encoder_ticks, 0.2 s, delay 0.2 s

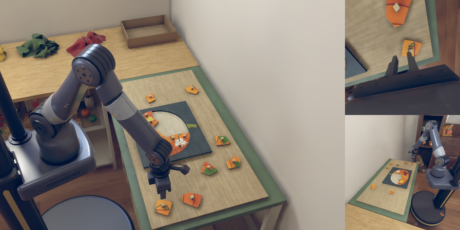R joints 54 44 96 1 39 -37, 311 -346 876, 2 0 -100, -32 -95 -1, 27. Torso joints 540. Base. Camera -31 -985 1915, 38 63 -67, 85 -52 0
2667,2552,3138,2064,2497,1627,27,540,0,0,2048

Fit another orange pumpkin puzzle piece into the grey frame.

2696,2599,3097,2046,2498,1603,27,540,0,0,2048
